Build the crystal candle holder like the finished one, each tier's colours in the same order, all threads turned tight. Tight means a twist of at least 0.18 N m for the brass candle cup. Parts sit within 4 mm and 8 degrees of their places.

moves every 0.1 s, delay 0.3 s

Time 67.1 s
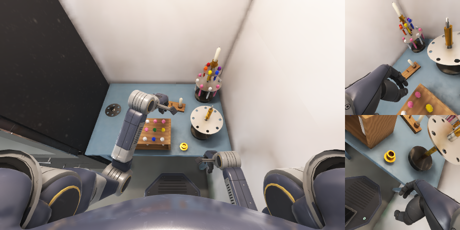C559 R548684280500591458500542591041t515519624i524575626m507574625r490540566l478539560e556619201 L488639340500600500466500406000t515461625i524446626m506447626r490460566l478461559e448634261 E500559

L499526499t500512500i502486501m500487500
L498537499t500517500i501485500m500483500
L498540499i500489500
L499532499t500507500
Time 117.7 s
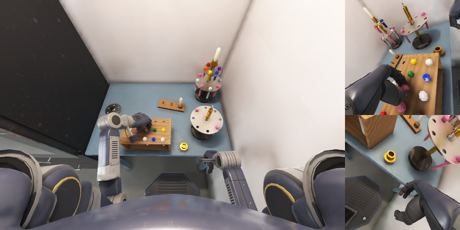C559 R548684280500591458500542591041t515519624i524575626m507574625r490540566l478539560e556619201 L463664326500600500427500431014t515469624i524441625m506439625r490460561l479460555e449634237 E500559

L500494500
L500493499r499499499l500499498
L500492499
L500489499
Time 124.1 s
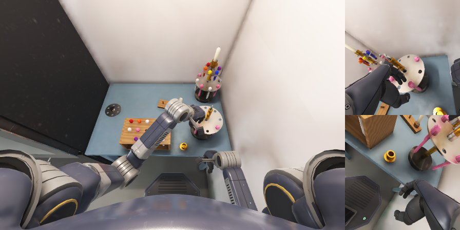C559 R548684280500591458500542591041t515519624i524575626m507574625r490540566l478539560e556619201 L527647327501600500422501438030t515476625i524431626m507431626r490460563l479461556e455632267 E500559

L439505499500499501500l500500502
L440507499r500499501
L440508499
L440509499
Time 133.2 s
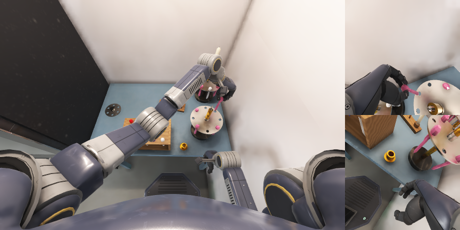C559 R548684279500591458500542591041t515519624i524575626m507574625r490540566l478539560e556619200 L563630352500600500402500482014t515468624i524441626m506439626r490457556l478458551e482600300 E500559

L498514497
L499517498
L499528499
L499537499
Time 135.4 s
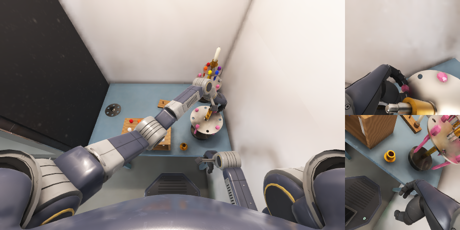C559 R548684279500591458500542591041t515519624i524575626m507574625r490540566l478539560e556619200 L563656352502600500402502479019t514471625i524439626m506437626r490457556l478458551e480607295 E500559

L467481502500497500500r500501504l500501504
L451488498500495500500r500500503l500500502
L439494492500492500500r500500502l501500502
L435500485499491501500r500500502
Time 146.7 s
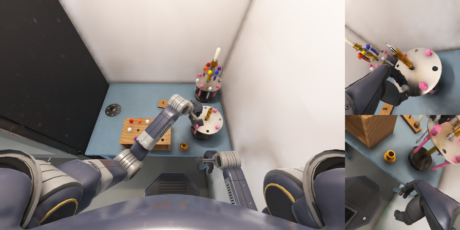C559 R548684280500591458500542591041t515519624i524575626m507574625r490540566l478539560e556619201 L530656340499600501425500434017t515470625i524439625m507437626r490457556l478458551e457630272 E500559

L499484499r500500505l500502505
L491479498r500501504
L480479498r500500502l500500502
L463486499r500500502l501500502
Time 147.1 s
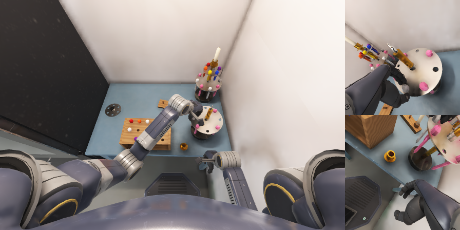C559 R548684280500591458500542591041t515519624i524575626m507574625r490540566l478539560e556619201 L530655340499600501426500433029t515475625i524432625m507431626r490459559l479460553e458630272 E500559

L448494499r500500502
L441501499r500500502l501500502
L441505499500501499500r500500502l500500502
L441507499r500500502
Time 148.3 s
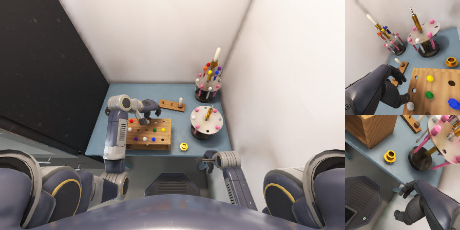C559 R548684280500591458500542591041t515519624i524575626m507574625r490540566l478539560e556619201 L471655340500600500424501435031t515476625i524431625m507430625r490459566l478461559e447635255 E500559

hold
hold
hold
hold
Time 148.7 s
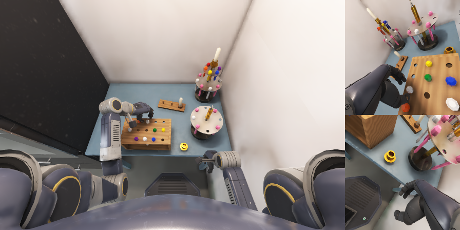C559 R548684280500591458500542591041t515519624i524575626m507574625r490540566l478539560e556619201 L463660340500600500424500435031t515476625i524431625m507430625r490459566l478461559e447635254 E500559

L500500499
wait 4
L500507498500498500500
L501514497500495500500
L501515497
L500511499
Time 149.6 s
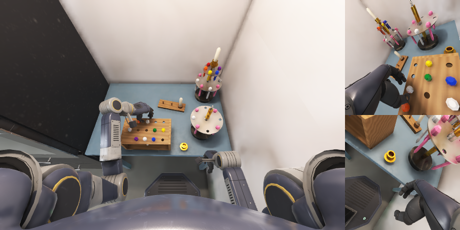C559 R548684280500591458500542591041t515519624i524575626m507574625r490540566l478539560e556619201 L463660340500600500424500435031t515476625i524431625m507430625r490459566l478461559e447635254 E500559

L500506499
hold
L500500499
hold
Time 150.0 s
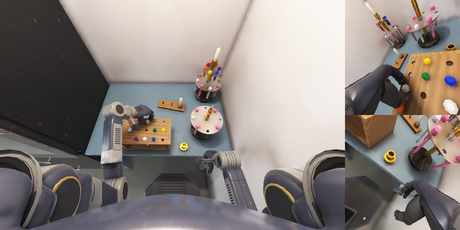C559 R548684280500591458500542591041t515519624i524575626m507574625r490540566l478539560e556619201 L463666339500600500427500432031t515476625i524431625m507430625r490459566l478461559e447635250 E500559

Lt500495500i500504500m500504500
Lt500494500m500505500
Lt500494500i500505500
Lt500495500i500505500m500505500
Lt500495500i500505500m500505500
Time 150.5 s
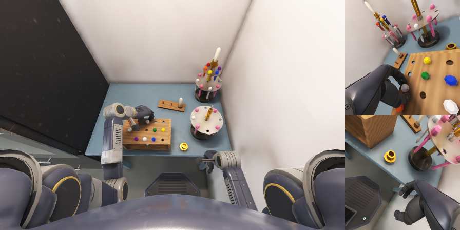C559 R548684280500591458500542591041t515519624i524575626m507574625r490540566l478539560e556619201 L463666339500600500427500432026t515474625i524433625m507433625r490459566l478461559e447635250 E500559

Lt500495500i500505500m500505500
Lt500497499i500501500m499501500
Lt501493498i499502499m499502499r500500499l500500499
Lt501489496i499504498m499504498r500500497l501500497
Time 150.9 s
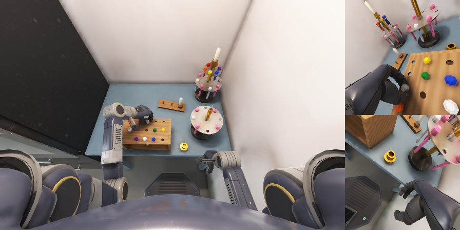C559 R548684280500591458500542591041t515519624i524575626m507574625r490540566l478539560e556619201 L463666339500600500427500432016t515469625i524439626m507438626r490459566l478461559e447635250 E500559

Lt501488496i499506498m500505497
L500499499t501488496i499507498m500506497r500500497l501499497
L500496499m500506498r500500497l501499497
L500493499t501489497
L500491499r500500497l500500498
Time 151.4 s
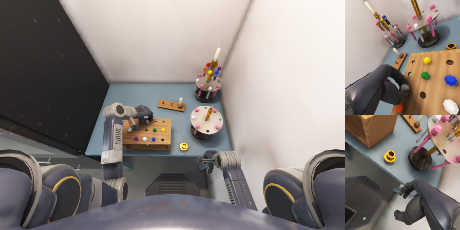C559 R548684280500591458500542591041t515519624i524575626m507574625r490540566l478539560e556619201 L463666339500600500427500432014t515467624i524438625m506438625r490459563l479461557e447635250 E500559

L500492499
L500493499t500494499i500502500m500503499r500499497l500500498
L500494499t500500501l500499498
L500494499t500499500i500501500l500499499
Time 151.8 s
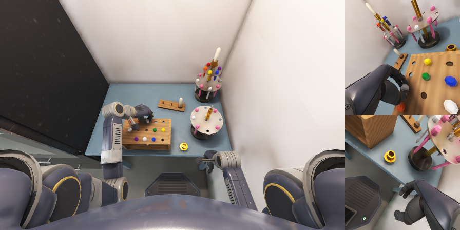C559 R548684280500591458500542591041t515519624i524575626m507574625r490540566l478539560e556619201 L463664339500600500427500432008t515463623i523442625m506440625r490459560l479460554e447635251 E500559

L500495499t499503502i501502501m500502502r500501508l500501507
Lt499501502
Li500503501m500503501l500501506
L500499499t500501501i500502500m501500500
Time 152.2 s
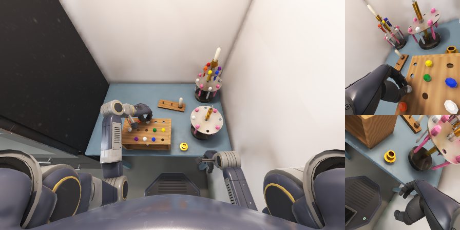C559 R548684280500591458500542591041t515519624i524575626m507574625r490540566l478539560e556619201 L463662339500600500427500432000t516458622i523444624m506443624r490459557l479459552e447635251 E500559

L500494499500501500500t500512500i500489500m500489500
L500488500500503500500t500516500i500485501m500485500
L499493500500503500500i500486500
L499503499500502500500
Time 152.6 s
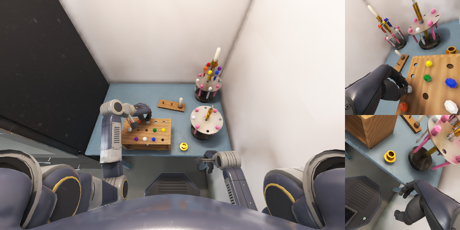C559 R548684280500591458500542591041t515519624i524575626m507574625r490540566l478539560e556619201 L463661339500600500427500432000t515459625i524447626m506446625r490460566l479461559e447635252 E500559

L500507499
hold
hold
hold
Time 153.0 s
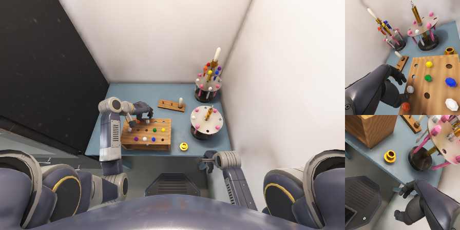C559 R548684280500591458500542591041t515519624i524575626m507574625r490540566l478539560e556619201 L463659339500600500424500435028t515475625i524431626m506431625r490460566l478461560e447635254 E500559

hold
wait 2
L501507499500499500500
L502515499500498500500
L502515498
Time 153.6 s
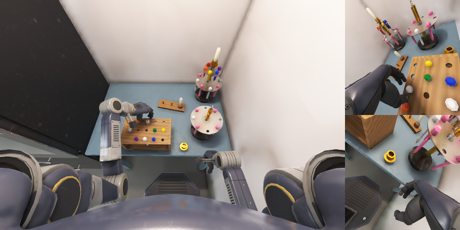C559 R548684280500591458500542591041t515519624i524575626m507574625r490540566l478539560e556619201 L463660339500600500424500435030t515475625i524431626m506431625r490460566l478461560e447635253 E500559

L500511498
L500506499
hold
hold
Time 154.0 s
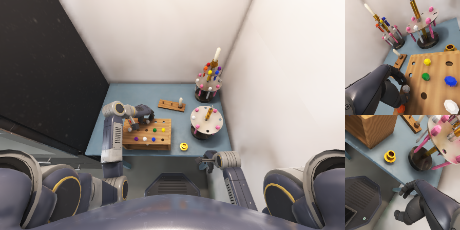C559 R548684280500591458500542591041t515519624i524575626m507574625r490540566l478539560e556619201 L463665339500600500425500433030t515475625i524431626m506431625r490460566l478461560e447635251 E500559

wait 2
Lt500495500i500505500m500505500
Lt500494500i500506500
Lt500494500i500506500m500505500
Lt500495500i500506500m500505500
Lt500495500i500506500m500505500
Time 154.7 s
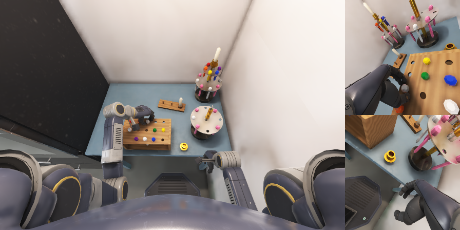C559 R548684280500591458500542591041t515519624i524575626m507574625r490540566l478539560e556619201 L463666339500600500425500433028t515474625i524432626m506432625r490460566l478461560e447635251 E500559

L500500499t500500499i500506500m500506500
Lt500496499i499502499m500502499
Lt501491497i499503498m500503498r500500499l500500499
Lt502485496i499503498m500503497r500500497l501500497
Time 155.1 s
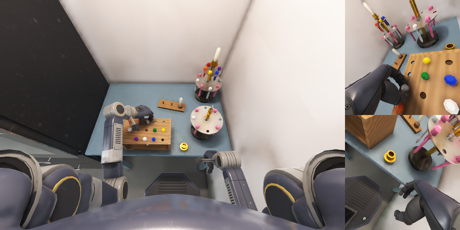C559 R548684280500591458500542591041t515519624i524575626m507574625r490540566l478539560e556619201 L463666339500600500425500433016t515469625i524439626m506438626r490460566l478461560e447635251 E500559

Li499505498m500505498
L500499499r500500497l501499497
L500496500t501488497i499506498r500500497l501499497
L499493501
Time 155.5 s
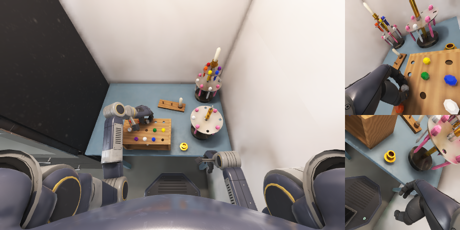C559 R548684280500591458500542591041t515519624i524575626m507574625r490540566l478539560e556619201 L463667339500600500425500433014t515468624i524440625m506439625r490460564l479461558e447635251 E500559

L499491501m499506497r499500497l500500498
L500492499
L500493499r500499497l500500498
L500493499
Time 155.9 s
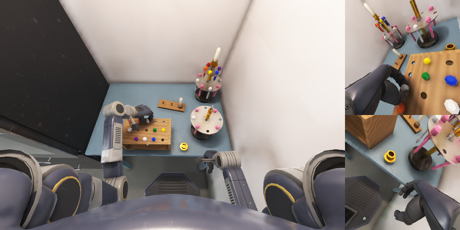C559 R548684280500591458500542591041t515519624i524575626m507574625r490540566l478539560e556619201 L463665340500600500425500433014t515468624i524440625m507438626r491460561l480460555e447635251 E500559

L500494499
L500494499r499499499l500499499
L500493499
L500492499
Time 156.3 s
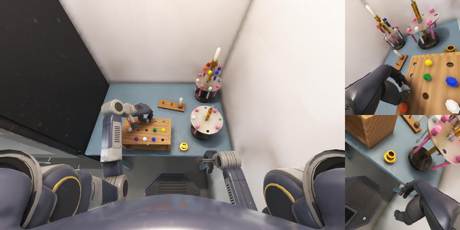C559 R548684280500591458500542591041t515519624i524575626m507574625r490540566l478539560e556619201 L463662340500600500425500433014t515468624i524440625m506439625r490459558l479460552e447635252 E500559

L500489499m500505498r500499499l500499499
L500486499
L500481499
L500476499
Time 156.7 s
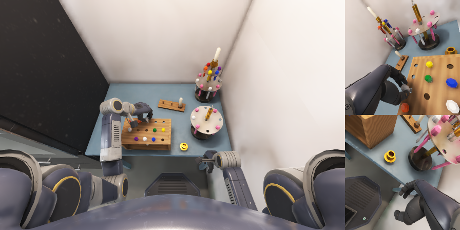C559 R548684280500591458500542591041t515519624i524575626m507574625r490540566l478539560e556619201 L463660340500600500425500433014t515468624i524440625m506439625r490458557l478459552e447635253 E500559

L500473499
L500471499
L502471496
L506471492
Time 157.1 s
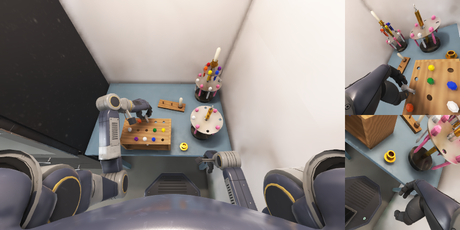C559 R548684280500591458500542591041t515519624i524575626m507574625r490540566l478539560e556619201 L463652340500600500426500433014t515468624i524440625m506439625r490458556l478458551e446634257 E500559

L523472486500498500500
L542473481500495500500
L555477479499494500500
L560480481499493500500
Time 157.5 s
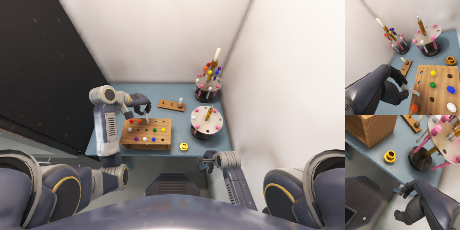C559 R548684280500591458500542591041t515519624i524575626m507574625r490540566l478539560e556619201 L464639338500600500426500433014t515468624i524440625m506439625r490458556l478458551e446633262 E500559

L562483484500492500500
L563485486500491499500
L563486487500491499500
L563488489500490499500
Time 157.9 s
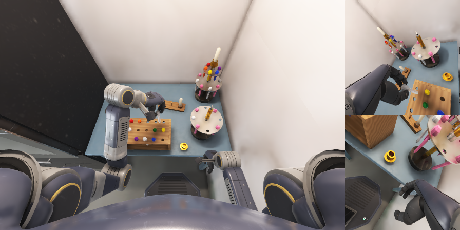C559 R548684280500591458500542591041t515519624i524575626m507574625r490540566l478539560e556619201 L486629331499600500432499427014t515468624i524440625m506439625r490458556l478458551e449633264 E500559

L564490491500490500500
L565492494500490500500
L566494497500490499500
L565496500500490499500
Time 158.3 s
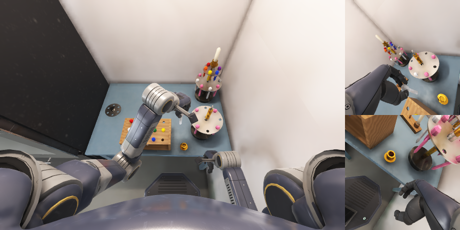C559 R548684280500591458500542591041t515519624i524575626m507574625r490540566l478539560e556619201 L514623326500600500443500418014t515468624i524440625m506439625r490458556l478458551e458629274 E500559

L564500506500491499500
L561505512500492499500
L551513522500493499500
L538518529500495499500
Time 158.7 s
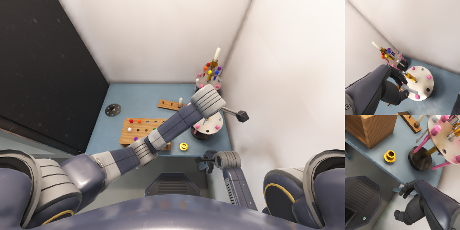C559 R548684280500591458500542591041t515519624i524575626m507574625r490540566l478539560e556619201 L542620325499600500456500410014t515468624i524440625m506439625r490458556l478458551e475620283 E500559

L520519527500497499500
L506516520500498498500
L499509510
L497502503t500488496r500499500
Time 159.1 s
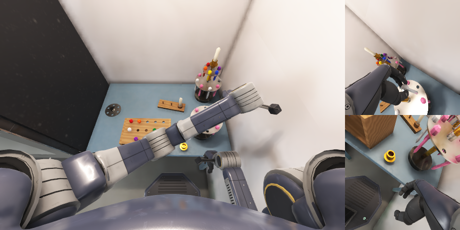C559 R548684280500591458500542591041t515519624i524575626m507574625r490540566l478539560e555619201 L566625333499600500465499406014t515468624i524440625m506439625r490458556l478458551e489608287 E500559

L498500500
hold
L499500499
hold
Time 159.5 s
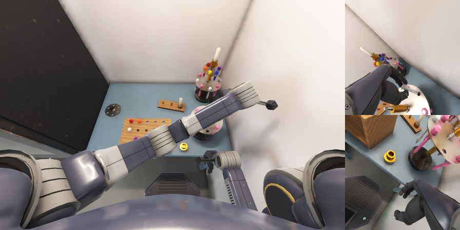C559 R548684279500591458500542591041t515519624i524575626m507574625r490540566l478539560e556619200 L568629338500600499467500406014t515468624i524440625m506439625r490457556l478458551e490607287 E500559

hold
L498504498501500500500
L499509498
L499514498501500500500
L499519498
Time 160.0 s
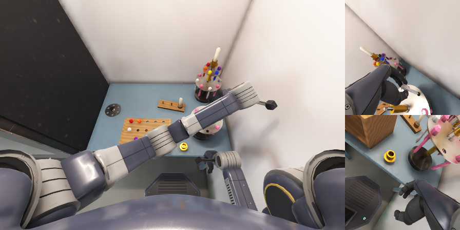C559 R548684280500591458500542591041t515519624i524575626m507574625r490540566l478539560e556619201 L568630339500600500467500406013t514468624i524440625m506439625r490457556l478458551e489607287 E500559

L499528499
L499536499
L499539499
L499536499
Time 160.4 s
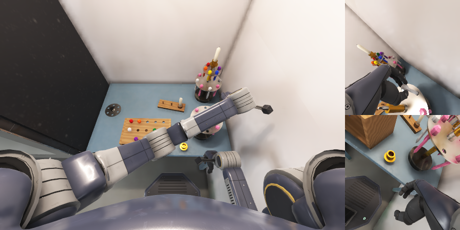C559 R548684280500591458500542591041t515519624i524575626m507574625r490540566l478539560e556619201 L568636338500600501467501406013t514468624i524440625m506439625r490457556l478458551e488609286 E500559

L499526499
L499515498
L499506499
hold
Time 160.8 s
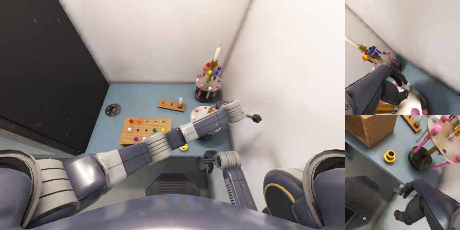C559 R548684280500591458500542591041t515519624i524575626m507574625r490540566l478539560e556619201 L568652338500600501467501406013t514468624i524440625m506439625r490457556l478458551e486613283 E500559

hold
hold
hold
Lt501494498i499503499m500503499
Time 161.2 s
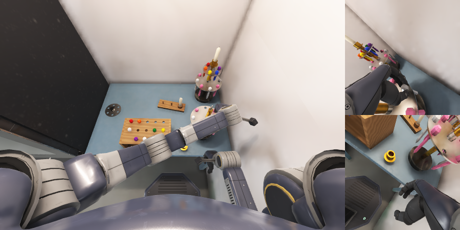C559 R548684280500591458500542591041t515519624i524575626m507574625r490540566l478539560e556619201 L568657338500600501466501406013t514468624i524440625m506439625r490457556l478458551e485614283 E500559

L499499499500501500500t500499500i500501500m500501500
Lt500501500i500498500m500498500
L499499499500501500500t500502500i500497500m500497500
L499499499500502500500t500503500i500496500m500496500
L499498499t500506500i500493500m500494500r500501502l500501501
L499490499t501505500r500500504l501503503
L499479497r500501505l501502505
